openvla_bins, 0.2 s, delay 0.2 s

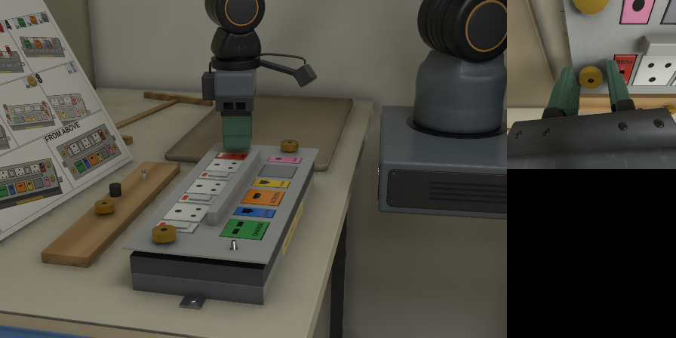R -23 -49 1008, 2 94 35, -5 35 -94, 35. Base. Camera 381, -1 -94 -35

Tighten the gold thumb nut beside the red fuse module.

128 128 128 128 127 128 0 128 128 128
